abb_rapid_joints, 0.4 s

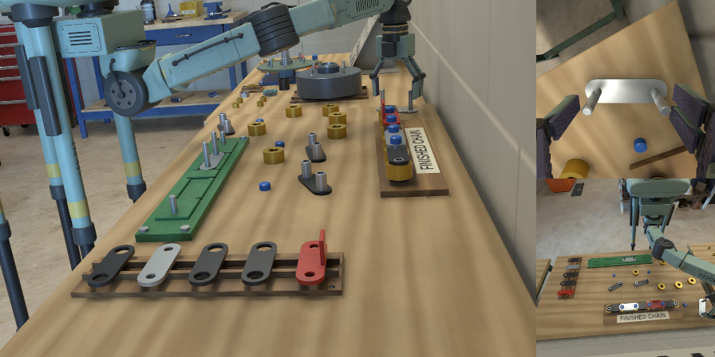R joints 6 109 -96 59 -71 95 -16, 811 266 47, 0 0 -100, 93 -36 0, 100. Torso joints 581. Base. Camera 888 -1264 380, -26 91 -33, 97 24 -9
MoveAbsJ [5.7,108.5,-95.7,58.8,-71.1,95.1,-15.6], vmax, fine, tool0;
g_MoveTo 99.6;
Set_torso [581.1];
Set_base [0.0,0.0,0.0];

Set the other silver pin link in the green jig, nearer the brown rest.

MoveAbsJ [6.4,107.4,-96.2,60.5,-71.8,93.5,-15.0], vmax, fine, tool0;
Set_base [0.0,-0.1,0.0];
